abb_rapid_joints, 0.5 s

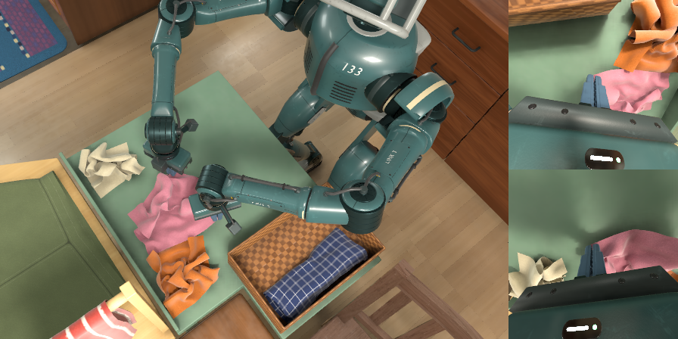R joints 94 20 -100 74 -84 83 -149, 541 -90 38, 0 0 -100, -38 92 0, 2. L joints 105 20 -110 79 107 -79 125, 526 90 69, -1 0 -100, 95 -32 -1, 2. Torso joints 246. Base. Camera 734 437 1212, -28 -31 -91, -79 61 4
T_ROB_R: MoveAbsJ [94.1,20.2,-99.7,74.2,-84.1,83.2,-149.0], vmax, fine, tool0;
T_ROB_R: g_MoveTo 1.5;
T_ROB_L: MoveAbsJ [104.5,20.4,-109.7,78.5,107.2,-79.1,125.1], vmax, fine, tool0;
T_ROB_L: g_MoveTo 1.8;
Set_torso [246.3];
Set_base [0.0,0.0,0.0];

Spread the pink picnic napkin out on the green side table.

T_ROB_R: MoveAbsJ [100.6,22.9,-96.5,76.4,-79.7,90.2,-139.7], vmax, fine, tool0;
T_ROB_R: g_MoveTo 0.0;
T_ROB_L: MoveAbsJ [108.5,19.4,-106.6,76.5,109.9,-84.7,127.2], vmax, fine, tool0;
T_ROB_L: g_MoveTo 0.0;
